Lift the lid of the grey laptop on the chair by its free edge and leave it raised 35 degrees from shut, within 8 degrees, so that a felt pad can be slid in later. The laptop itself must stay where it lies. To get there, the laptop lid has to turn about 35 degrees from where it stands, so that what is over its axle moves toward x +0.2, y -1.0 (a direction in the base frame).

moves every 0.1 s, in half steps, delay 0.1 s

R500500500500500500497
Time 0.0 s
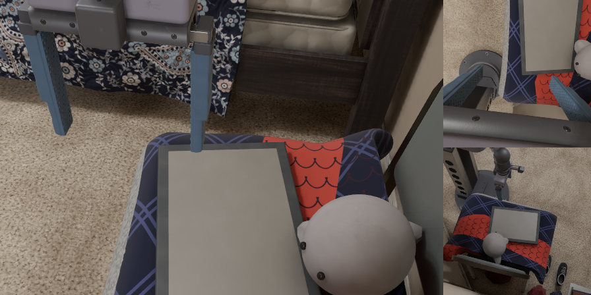C545 R478588342500600500599500486128e431472302

R498504501497500499500
R497510503491498495492
R496520506485496491500
R492526507480494487492
R491532510475492482500
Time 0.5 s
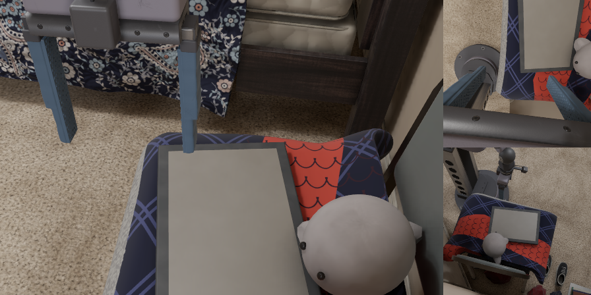C545 R477592343506599490599493489109e431473307

R492534512476492477491
R494536513479490474500
R494536513481488473491
R495536515484488472500
R496538517488486470491
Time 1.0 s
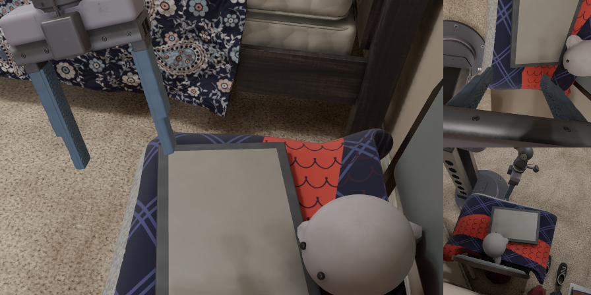C545 R475602346531591472595469503091e429480322

R496538521491484471500
R497536520495484472491
R498536522498484473500
R498538522501484476492
R499538524506484478500
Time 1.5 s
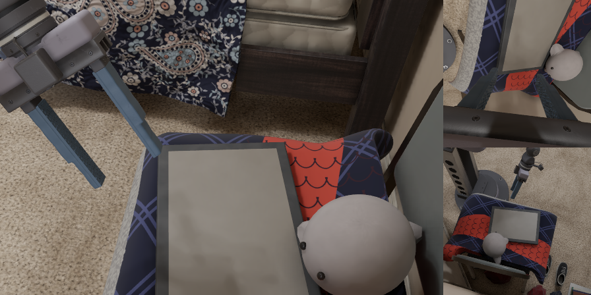C545 R474612351555579473584448518065e424488333

R501540523509484479491
R503540523512486482500
R503540525516488487500
R505542524518490491500
R509542522521492494500
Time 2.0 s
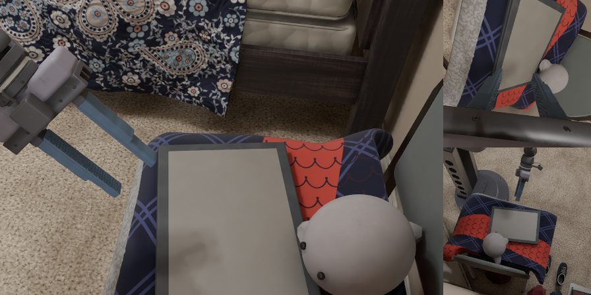C545 R475624357570570490571432521056e420500345

R512540519522496496500
R514534514522500500500
R516528513520500501500
R515522509518502501500
R513518506514502503500
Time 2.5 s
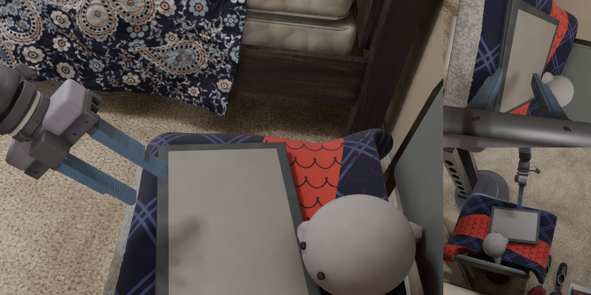C545 R479633361572570503569428509056e424508348

R510512504510502503500
R505508502507502501500
R503502501
hold
hold
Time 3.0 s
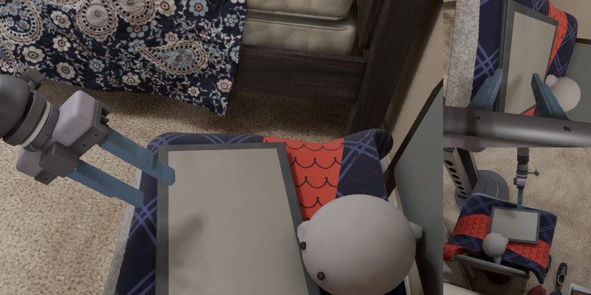C545 R480635362571570506570429504056e426509348

hold
R500502500
R503506501
R504510500
R506510500
R506508500498498501500
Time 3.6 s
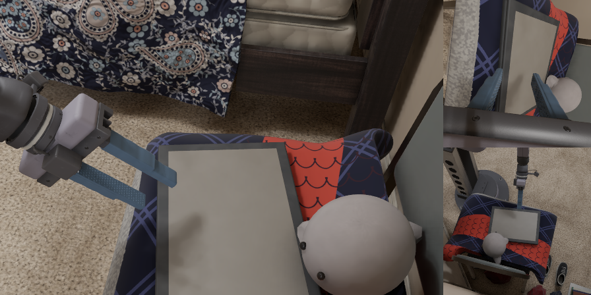C545 R481637362571570506570429504056e427511348

R504508500
R505508502
R505508502
R504510500
R504510500
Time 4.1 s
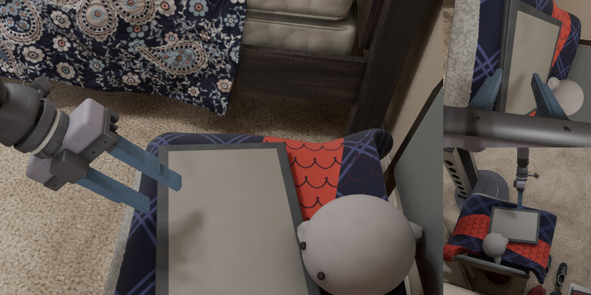C545 R482639362571571506570429505056e429513349

R506508500
R506508500499500498500
R505508502
R503508503498500501500
R504508500
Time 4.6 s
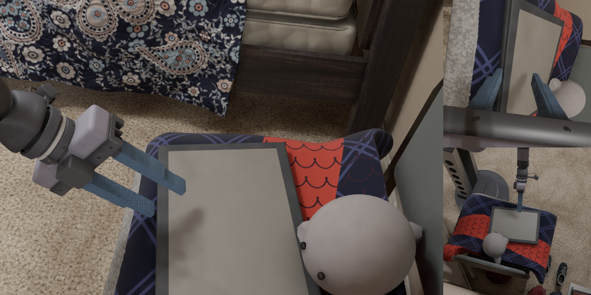C545 R484641362571570505570429506056e430515349

R506510500
R504510500500498500500
R504506500
R500500500500500500500
hold
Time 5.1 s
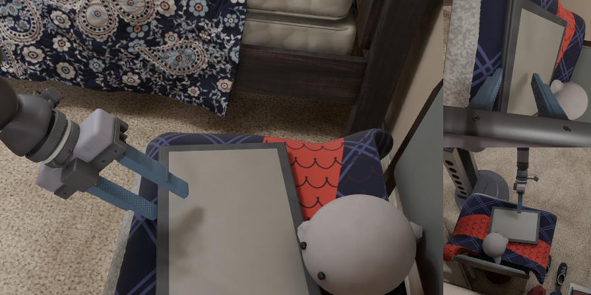C545 R485643362571571506570429506056e431517349

hold
hold
R502500499
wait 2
R506500500498502501500
R511498500497502503500
R511496500
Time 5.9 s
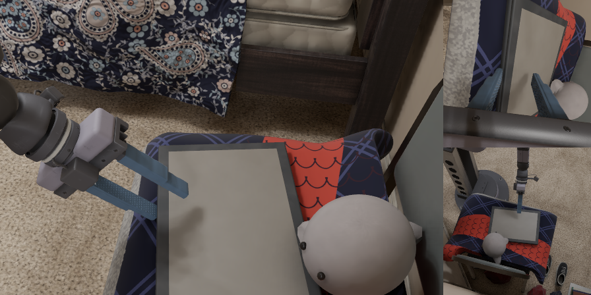C545 R485643362570571505571430506057e431516349

R511494500502500499500
R511496500514500498500
R510496498525500498497
R509496496530500499497
R508496499528502500500
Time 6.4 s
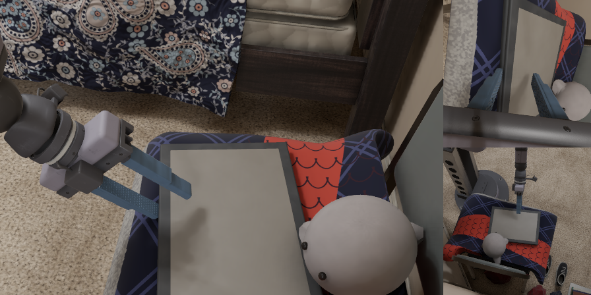C545 R485642362568573510573432500055e434514347

R509498501507502497500
R509498505487500494500
R509500505478500494500
R509500505476502494500
R509498505476502494500
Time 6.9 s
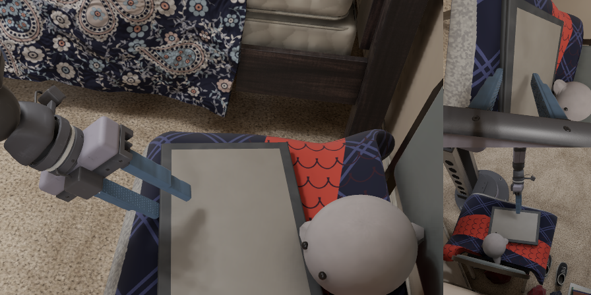C545 R485642361568572511573431499055e434514347

R509496505474500495500
R507494506472500494500
R507492506472500494500
R506492504472500494500
R506494504476500494500
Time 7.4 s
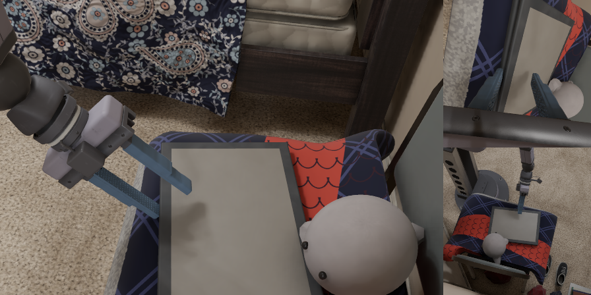C545 R486642363569572492572433518055e429517350

R509496501499500496500
R510496498521498498500
R512498497532498500500
R510500498534500499500
R510494498533500497500
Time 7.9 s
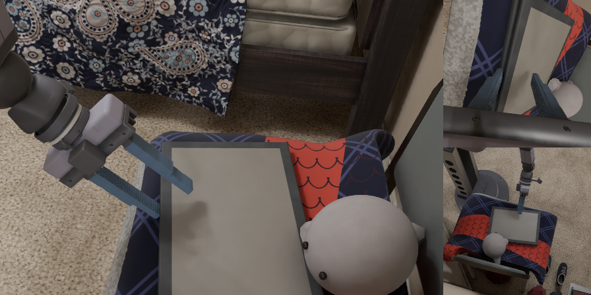C545 R486642362569573499572432511055e432515348

R507490497532500498500
R506490498532500498500
R506492500533500495500
R506492498533502495500
R506492498532504494500
